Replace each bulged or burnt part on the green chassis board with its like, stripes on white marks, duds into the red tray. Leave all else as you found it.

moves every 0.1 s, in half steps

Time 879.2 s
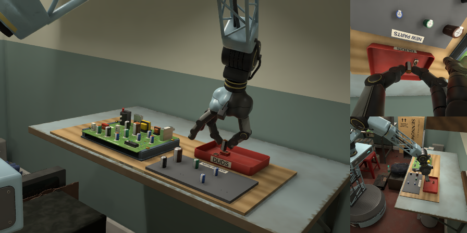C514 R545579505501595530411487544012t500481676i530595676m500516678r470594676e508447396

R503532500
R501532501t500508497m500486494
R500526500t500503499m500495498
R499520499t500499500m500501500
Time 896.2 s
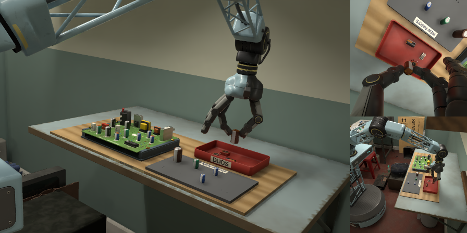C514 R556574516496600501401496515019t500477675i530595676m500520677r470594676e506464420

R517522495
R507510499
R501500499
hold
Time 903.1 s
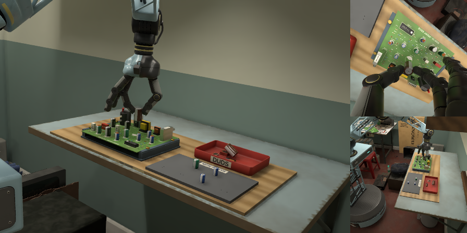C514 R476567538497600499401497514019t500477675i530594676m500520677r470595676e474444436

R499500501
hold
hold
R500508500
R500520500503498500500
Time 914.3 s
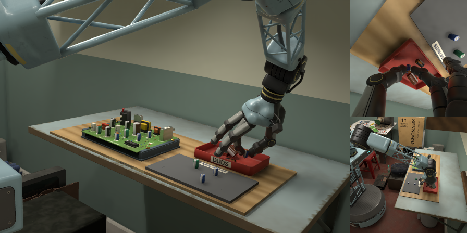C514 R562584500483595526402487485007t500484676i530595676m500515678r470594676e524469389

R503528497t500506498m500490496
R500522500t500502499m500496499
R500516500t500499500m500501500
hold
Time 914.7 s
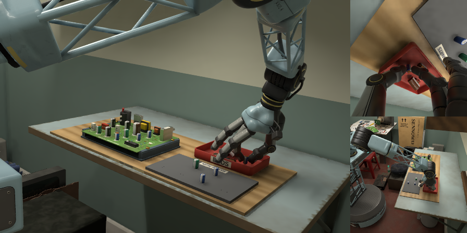C514 R563588499483595526402487485010t500483676i530595676m500516679r470594676e525472390

Rt500499500
Rt500499500m500500499
Rt500497500m500503500
Rt500494500i500510495m500505500r500510495
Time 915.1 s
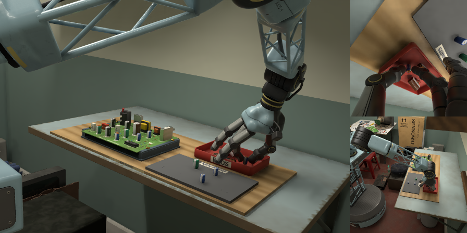C514 R563588499483595526402487485014t500481676i530595676m500518678r470595676e525472390

Rt500495500i500519489r500517491
Rt500497500i500520488m500502500r500517490
Ri500518488r500516489
Ri500511492r500514490
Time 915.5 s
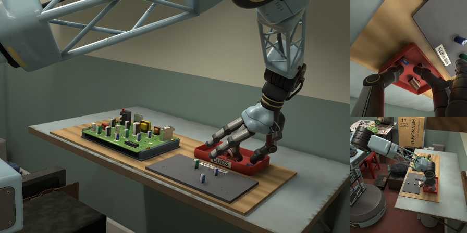C514 R563588499483595526402487485021t500477676i530619662m500521678r470616664e525472390

R497490497i500508494r500510492
R494478494r500506495
R480466483499502499500
R465462467500502497500i500501499
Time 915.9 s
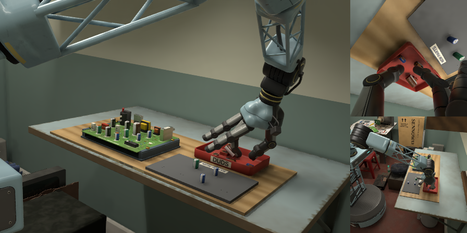C514 R560584497484595526402487486021t500477676i530624658m500521678r470621660e524468388

R446470447500500497500r500504496
R433478431501500496500r500504496
R423490424499502496500
R419496422499502496500r500503497
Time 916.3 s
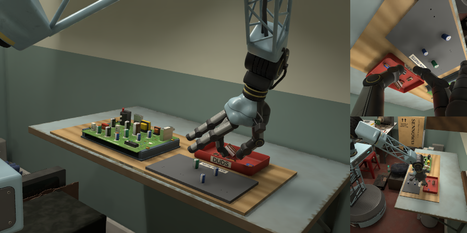C514 R547580484488596526401491487021t500477676i530625657m500521678r470622660e518453377

R419502422500500497500
R422504422500500497500
R429504432500500497500
R442502445500500497500r500503497
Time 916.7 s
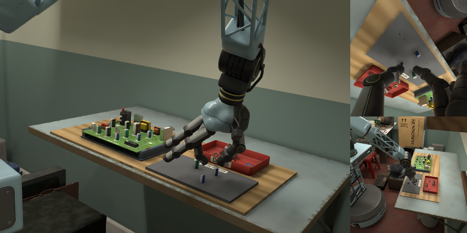C514 R532581469491596527401495487021t500477676i530625657m500521678r470621661e509440369

R458504460
R472502471
R483502486499500501500r500503497
R494500494
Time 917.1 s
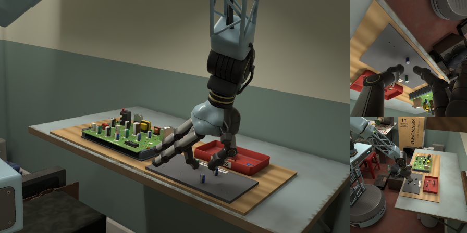C514 R527581464492596527401495487021t500477676i530625657m500521678r470619662e506435366

Rr500503497
Rr500503497
Rr500506494
R500504500
R501516499
R504526499
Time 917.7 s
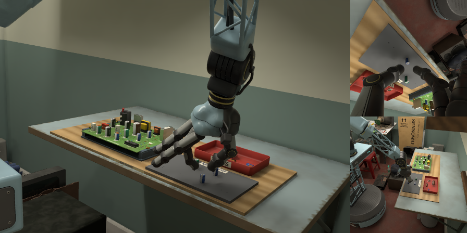C514 R527582464491596527401495487021t500477676i530625657m500521678r470618662e506436366

R504532499
R500528500t500504500m500496500
R499520499t500506500m500494500
R500512500m500494500
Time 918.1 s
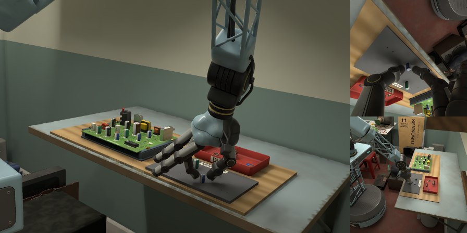C514 R527588464491596527401494487015t500479676i530625657m500518678r470619662e509439368

Rt500506500m500494500
Rt500506500m500494500
Rt500502499m500496498
Rt500504498i500496503m500491496r500503497
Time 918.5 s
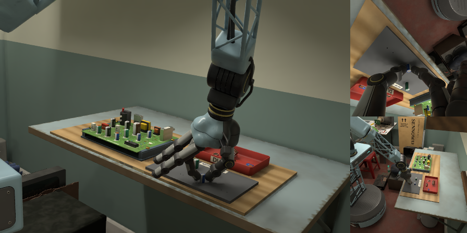C514 R527588464491596527401495487009t500483677i530625657m500515679r470619662e509439368

Rt500507496i500493506m500486493r500499501
Rt500508496i500493506r500495504
Rt500509497i500492506r500494504
R499492501i500492506m500487495r500494504
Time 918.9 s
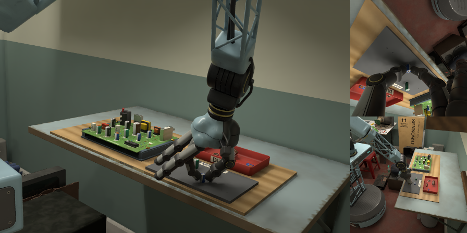C514 R527589464491596527401495487007t500483676i530617664m500514678r470613667e509439368

R497482503i500492506r500494504
R490478513i500492505r500492505
R484480527i500492505
R477482539i500493504r500495503
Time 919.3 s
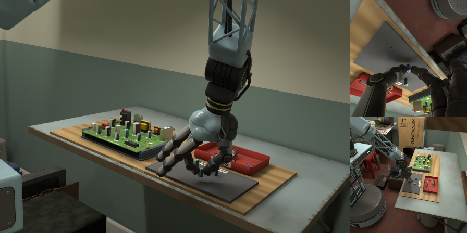C514 R525585466491596527401495487007t500484676i530606671m500514678r470605672e507437369

R471484545i500493504r500496502
R468484548
R468486550i500495502r500497501
R468486550r500497501
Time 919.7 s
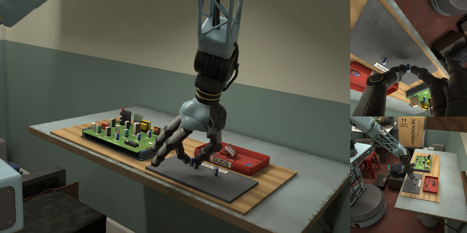C514 R519582476491596527401495487007t500484676i530599675m500514678r470600674e504436376

R469486549i500497501r500497501
R469486549i500497501r500496502
R469488549
R468488550
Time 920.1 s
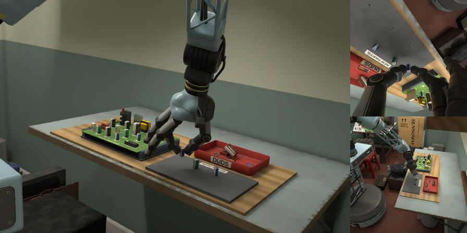C514 R513579486491596527401495487007t500484676i530595676m500514678r470596676e502435384

R469488549
R467486549
R467488549
R468488550
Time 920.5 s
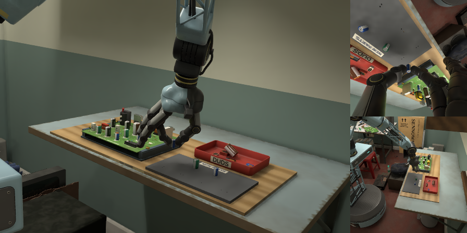C514 R506577496491596527401495487007t500484676i530595676m500514678r470595676e498434391

R469488549
R468488548
R468488550501500499500
R468488550
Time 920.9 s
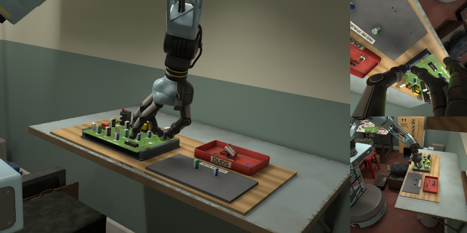C514 R500574505491596527401495487007t500484676i530595676m500514678r470595676e495435398

R468488550
R471488548
R471488545
R475490538
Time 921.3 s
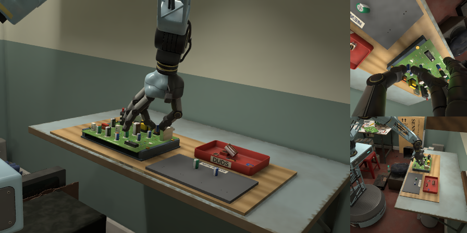C514 R493572515492596527401495487007t500484676i530595676m500514678r470595676e492435405

R480492531
R490496518
hold
hold
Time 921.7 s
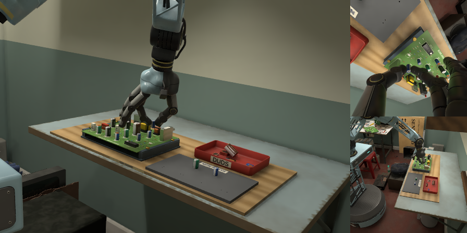C514 R490571520492596527401495487007t500484676i530595676m500514678r470595676e491436408

hold
R500508500
R497520500
R499534499
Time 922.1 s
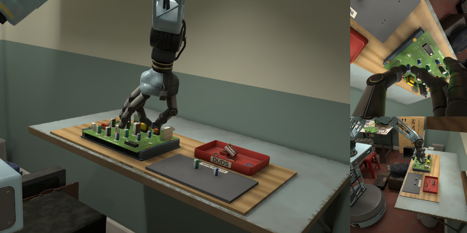C514 R490573519492596527401495487007t500484676i530595676m500514678r470595676e491436409

R500538500
R500538500
R500530500
R499522499
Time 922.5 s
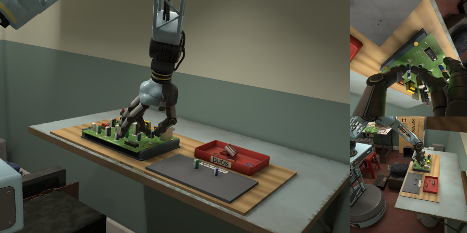C514 R490580520492596527401495487007t500484676i530595676m500514678r470595676e492440412

R500514500
R500510500
R500508500
R501506499
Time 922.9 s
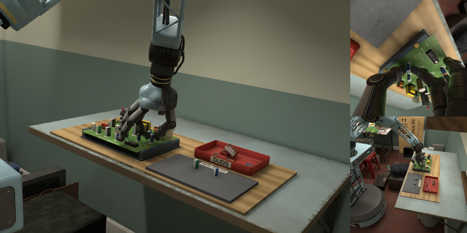C514 R490582520492596527401495487007t500484676i530595676m500514678r470595676e493441413

R501506499
hold
R500506500497502500500
R500506500
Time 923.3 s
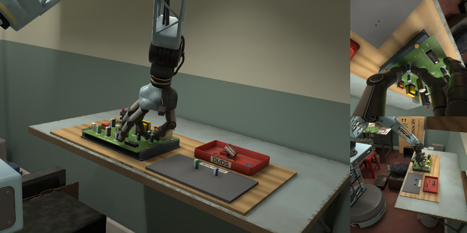C514 R490583519492596527401495488007t500484676i530595676m500514678r470595676e493441413

hold
hold
hold
R500500500
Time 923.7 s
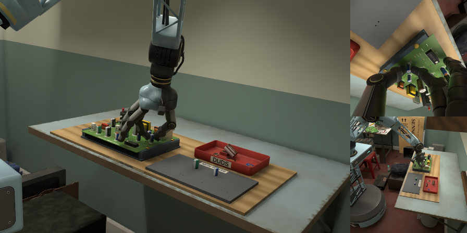C514 R490583519492596527401495488007t500484676i530595676m500514678r470595676e492441414

R500496500
hold
R501500501
R501504501
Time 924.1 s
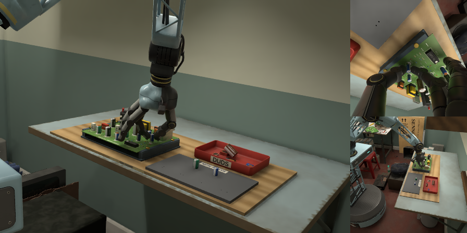C514 R490582520492596526401495488007t500484676i530595676m500514678r470595676e492441414

R500508500
hold
hold
hold
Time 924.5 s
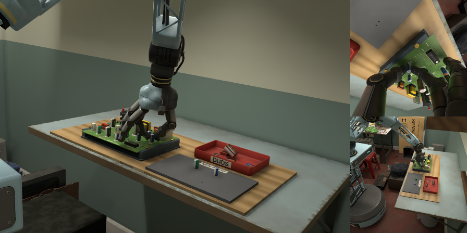C514 R490583520492596526401495488007t500484676i530595676m500514678r470595676e492441414

R500506500t500513494i500502499m500480491r500502499
Rt500518491m500472486
Rt500519491i500501500r500500499
R499502499i500499501m500471486r500499500
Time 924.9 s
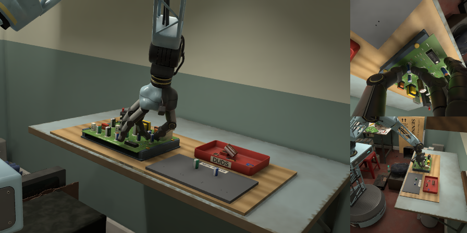C514 R491583520492596526401495488006t500485675i530597675m500514678r470596676e492441414

hold
R499500499
R499500501
R499502501
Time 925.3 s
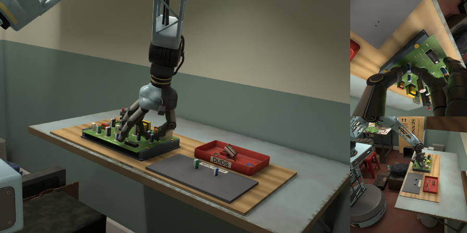C514 R490583520492596526401495488006t500485675i530595676m500514678r470595676e492441414

R499504501
hold
R499506499
hold
hold
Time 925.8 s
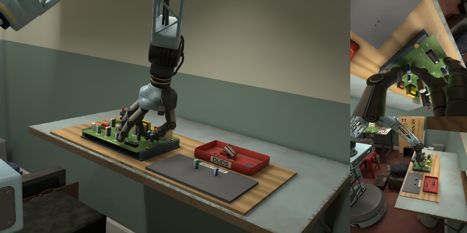C514 R490583520492596526401495488006t500485675i530595676m500514678r470595676e492441414

R500508500
hold
R500506500
R500504500
R501502501
hold
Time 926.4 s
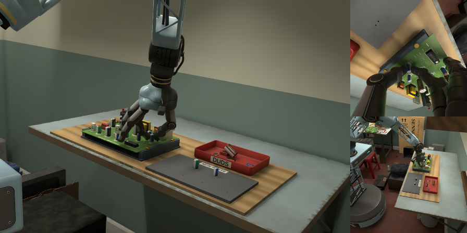C514 R490583520492596526401495488006t500485675i530595676m500514678r470595676e492441414

R500504500
R500506500
hold
hold
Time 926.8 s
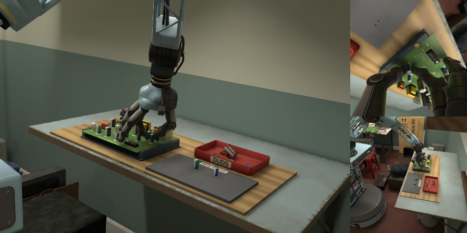C514 R490583520492596526401495488006t500485675i530595676m500514678r470595676e492441414

R503504500
R501504499
hold
hold
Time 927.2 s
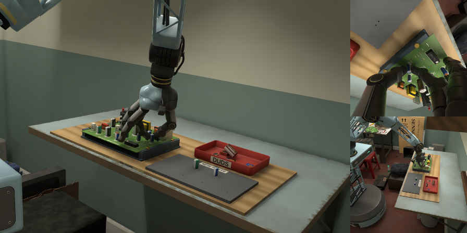C514 R490583520492596526401495488006t500485675i530595676m500514678r470595676e493441414

R501506499
R501508499
hold
R503504497
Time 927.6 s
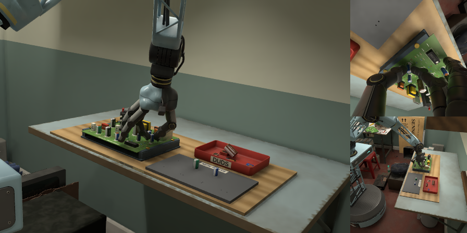C514 R491583520492596527401495488006t500485675i530595676m500514678r470595676e493441414

hold
R500504497
R499506499
hold
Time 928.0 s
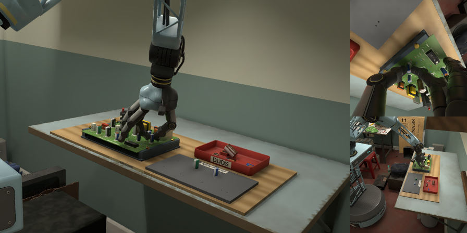C514 R490583519492596527401495488006t500485675i530595676m500514678r470595676e493441414

R501508499
R503506497
R499504496
R499504499
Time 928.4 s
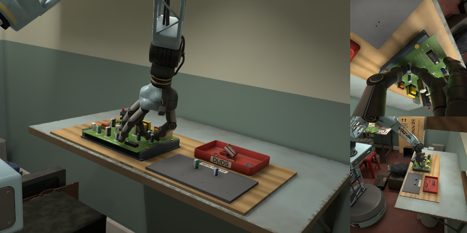C514 R491583519492596527401495488006t500485675i530595676m500514678r470595676e493441413

R497506500
hold
hold
hold
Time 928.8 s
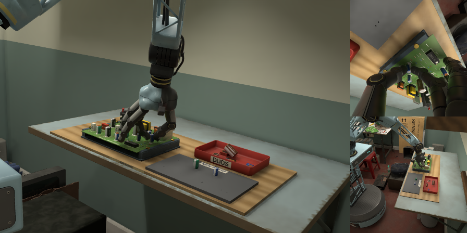C514 R490583519492596527401495488006t500485675i530595676m500514678r470595676e492441414

hold
R497504497
R496502499
R497500500
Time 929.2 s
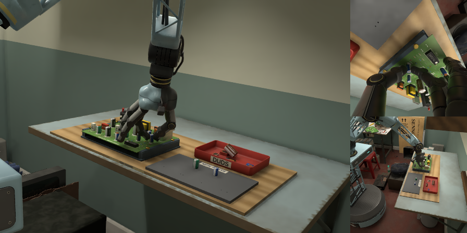C514 R490583519492596526401495488006t500485675i530595676m500514678r470595676e492441414

R497500503
R499502501
R500504500
R500506500
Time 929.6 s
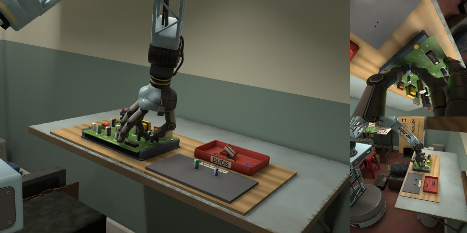C514 R490583519492596526401495488006t500485675i530595676m500514678r470595676e492441414

R497506500
R499506499
R500508500
R500510500
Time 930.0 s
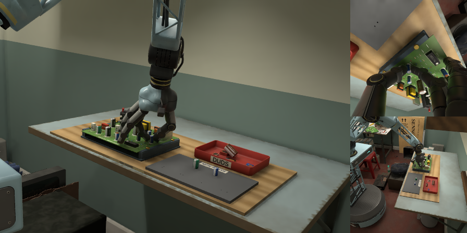C514 R490584519492596526401495488006t500485675i530595676m500514678r470595676e492441414

Rt500517492i500499500m500470485r500499501
R500512500
hold
R499514499
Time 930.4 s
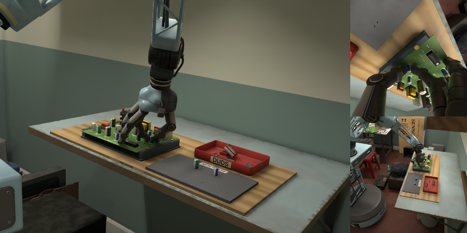C514 R490584519492596527401495488005t500485675i530594676m500514678r470595677e493442414

hold
R500514500
R500514500499498501500
R500500500500500500500
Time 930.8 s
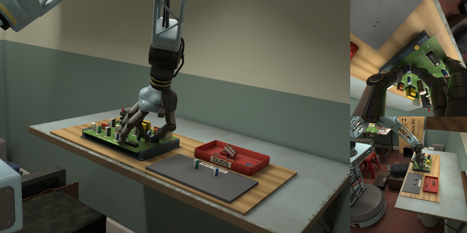C514 R490584519492596527401495487005t500485675i530594676m500514678r470595677e493442414

hold
hold
hold
hold
R500500500
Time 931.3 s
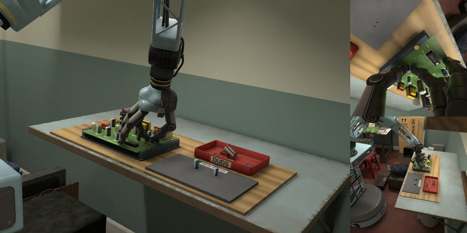C514 R490584519492596527401495488006t500485675i530594676m500514678r470595677e493441414

R501496501
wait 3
R500498500t500509497m500484494
R500500500t500500499m500499500
Rt500499500m500501500
